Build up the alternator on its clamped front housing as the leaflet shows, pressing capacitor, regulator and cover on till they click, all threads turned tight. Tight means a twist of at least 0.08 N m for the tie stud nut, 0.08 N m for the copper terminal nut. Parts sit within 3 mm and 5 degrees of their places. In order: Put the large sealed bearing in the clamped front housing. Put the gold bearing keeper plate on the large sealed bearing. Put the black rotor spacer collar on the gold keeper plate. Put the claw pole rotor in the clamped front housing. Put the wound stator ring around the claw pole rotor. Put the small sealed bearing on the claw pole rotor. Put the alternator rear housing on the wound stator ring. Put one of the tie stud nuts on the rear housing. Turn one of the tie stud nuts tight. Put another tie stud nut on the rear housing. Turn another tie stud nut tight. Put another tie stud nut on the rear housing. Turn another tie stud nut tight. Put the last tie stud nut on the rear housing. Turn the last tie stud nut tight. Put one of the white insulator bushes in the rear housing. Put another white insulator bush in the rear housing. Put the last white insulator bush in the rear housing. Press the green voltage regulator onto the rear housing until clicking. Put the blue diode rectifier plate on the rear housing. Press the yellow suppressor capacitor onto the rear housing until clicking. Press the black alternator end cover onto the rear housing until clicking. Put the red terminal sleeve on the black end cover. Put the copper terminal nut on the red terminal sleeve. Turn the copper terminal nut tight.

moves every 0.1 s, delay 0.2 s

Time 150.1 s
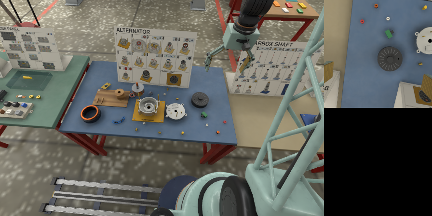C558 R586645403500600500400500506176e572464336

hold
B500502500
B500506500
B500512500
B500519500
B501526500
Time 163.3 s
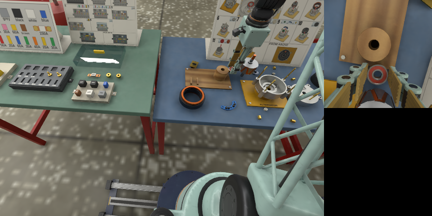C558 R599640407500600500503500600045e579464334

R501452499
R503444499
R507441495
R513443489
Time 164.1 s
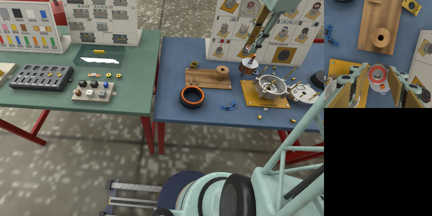C558 R607600400499600501504499600045e576449308

R540500466498501499500
R541512466498502499500
R540527467
R536538470499501498500
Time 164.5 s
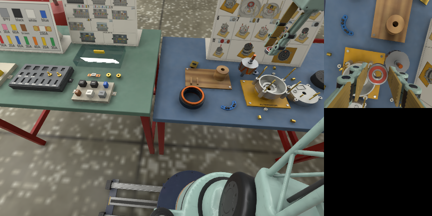C558 R623599387498600500506500600045e582447300

R529548475499501498500
R522552481
R514552488
R508547493
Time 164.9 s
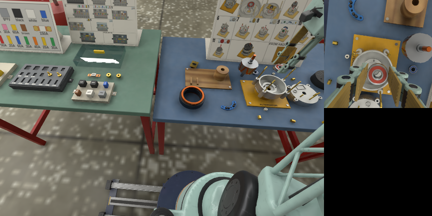C558 R636617376498600500507501600045e592451304

R503539497
R501531499
R499520499
R499512500
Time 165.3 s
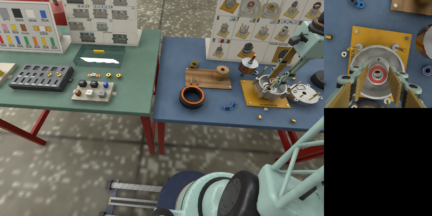C558 R638634374499600499507501600045e599457313

R499505500
R500502500
hold
hold
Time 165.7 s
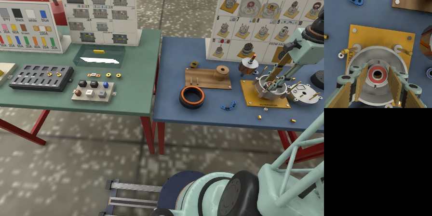C558 R638637374499600499507501600045e600458315

hold
R501501499
R502502499500500499500
R501504499
R500504500
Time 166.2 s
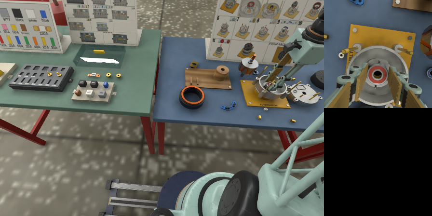C558 R638638374500600499507501600045e600458315

R500505500
R500505500
R500505500
R500504500
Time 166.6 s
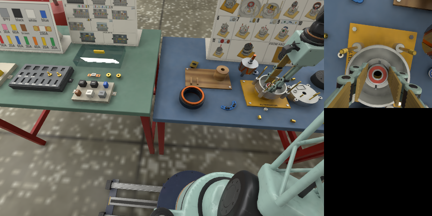C558 R638640374500600499507501600045e601459317

R500500500
hold
hold
hold
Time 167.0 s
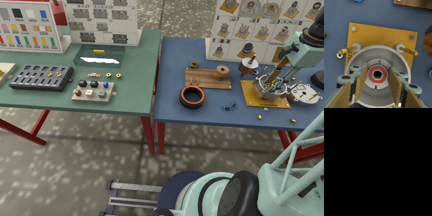C558 R638640374500600499507501600045e601460317

hold
hold
R500500500500500500511
hold
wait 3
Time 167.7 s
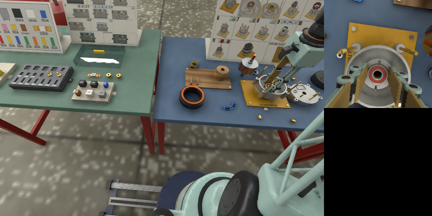C558 R638640374500600500507500600056e601460317

hold
R500494500
R500486500
R499473500
R498462501
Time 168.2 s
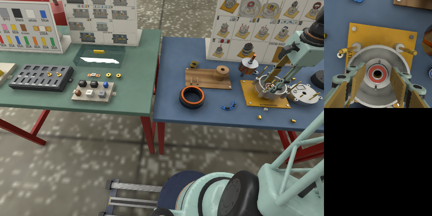C558 R638638374500600499507501600057e600458315

R495449503499498500500
R490442507499496501500
R483443512499494502497
R477450516499491502500
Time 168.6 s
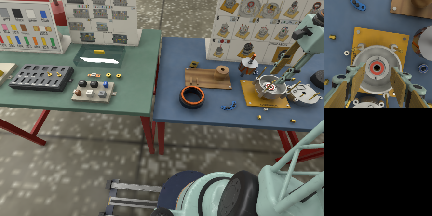C558 R636618375500600500504500600057e591451304

R468461522498488502500
R461472526498485503500
R454486531499482504500
R449498534499480504500
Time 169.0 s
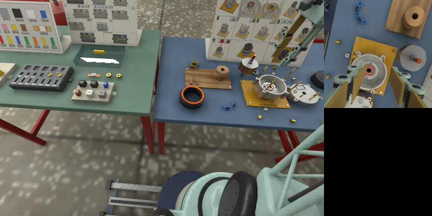C558 R624600383499600498488502599054e582447299

R446509536499480504500
R447516536499480505500
R448523534499480505500
R450527534499480505500
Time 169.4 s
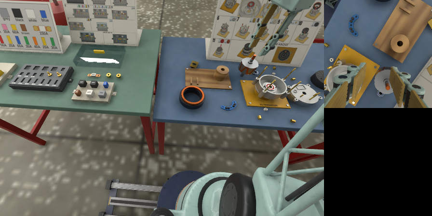C558 R602602398497600495460503592054e575450310

R450531533499481504500
R451533533499481504500
R452536532500482504500
R454537530500483504500
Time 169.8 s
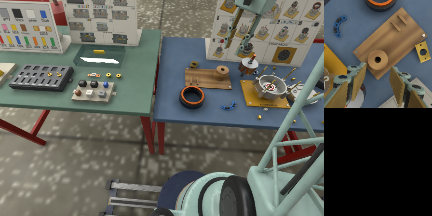C558 R582614411495599490436505577054e569458327

R455538529500483504500
R457539528500483503500
R462536525500486502500
R467532522500488502500
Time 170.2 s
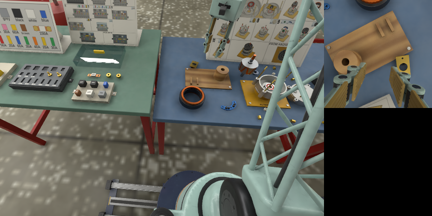C558 R563629423495599485419505558054e561470345

R474527517500490502500
R480522513501492502500
R487515508
R493510505501498501500
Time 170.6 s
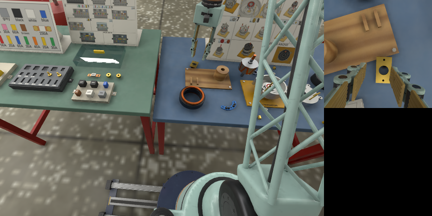C558 R552640430496598482411505545054e554479356

R497506502501499501500
hold
hold
hold
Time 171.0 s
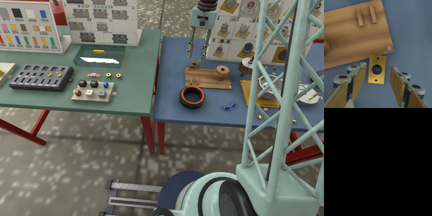C558 R550643432496598483410504544054e553481358

R501506500499498502500
R502512500498497503500
R503520501497497504500
R502522500497497504500
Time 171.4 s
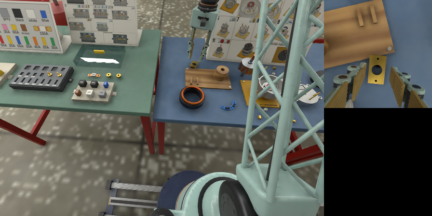C558 R550645432494598482409502541054e554483359

R502519500
R500512499499499501500
R500504499
R500503500500500500476
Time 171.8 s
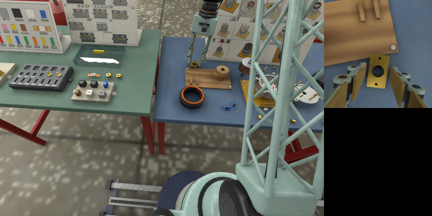C558 R551652432491597478408500539054e556489365

hold
hold
hold
hold
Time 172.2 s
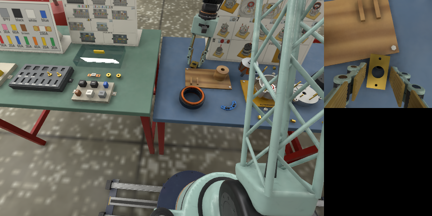C558 R551653431491597478408500539043e556489365

hold
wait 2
R500494500
R501488500
R507482496501503500500
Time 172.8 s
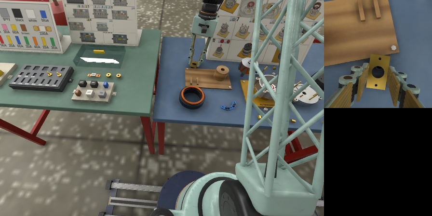C558 R551653431491597478408500539041e556488364

R514479491501506499500
R523472485502509500500
R530465480502512499500
R536461476501514499500
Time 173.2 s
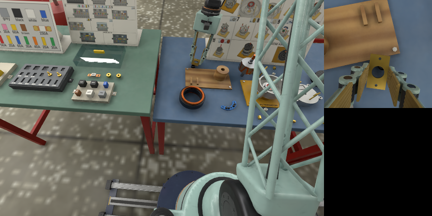C558 R555645429491598481410500544041e560481357

R539460475501515498500
R541461474500516498500
R542461472500517498500
R543462472500517497500
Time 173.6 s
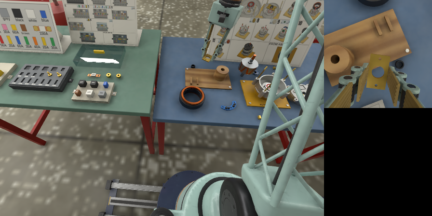C558 R570629419488599487421499562041e568467340

R543464472500517497500
R544466471500517496500
R546468470500518496500
R547470469500519496500
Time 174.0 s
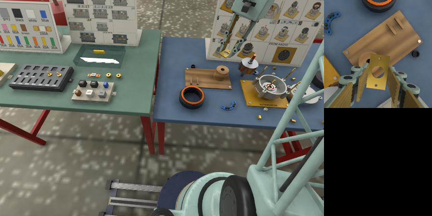C558 R588614408488599493439498580041e575456321

R548473469500519496500
R550479468499519496500
R551485467499520495500
R550495468499520495500
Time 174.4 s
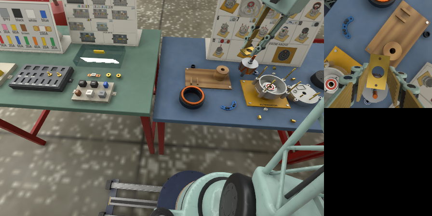C558 R607602395490600499463498593041e580449305

R547504470499519495500
R542516474498516495500
R535528478498513495500
R528541483498511495500
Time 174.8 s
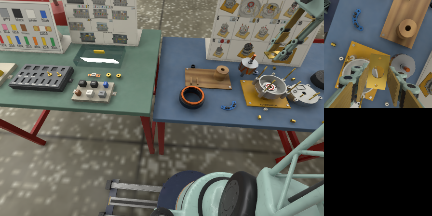C558 R628601382494600501491498600041e586447298

R521549487499508496500
R514551492500505497500
R508547495500503498500
R504540498500502498500
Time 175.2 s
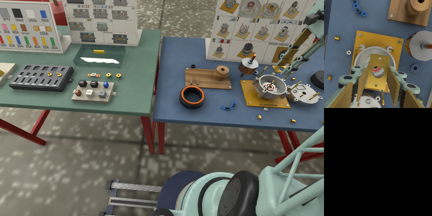C558 R638618375498600500505500600041e595452305

R502532500
R500521500
R500513500
R500506500
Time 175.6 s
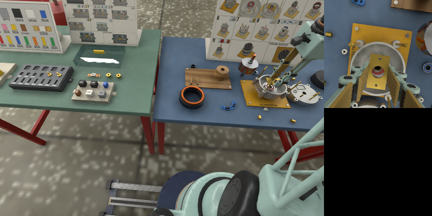C558 R640633374499600500507500600041e600457313

hold
hold
hold
hold
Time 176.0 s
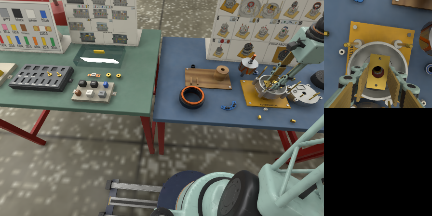C558 R640636374500600500507500600041e600458314

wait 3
R499501499
R499503499
R500505500
R500506500
R500506500
R500505500
